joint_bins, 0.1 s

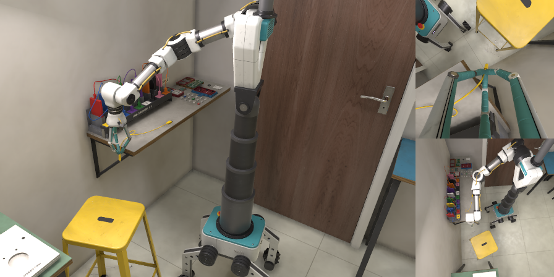R joints 67 -7 -107 63 75 -69 58, 537 173 823, 0 0 -100, 95 32 0, 0, tips 0 -6 201, 4 4 201, -5 4 201. Torso joints 519. Base. Camera -279 1326 1737, 27 -81 -52, -94 -34 4

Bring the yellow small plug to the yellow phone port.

128 128 128 128 128 128 128 13 128 128 128 128 128 128 128 128 128 128 128 128 128
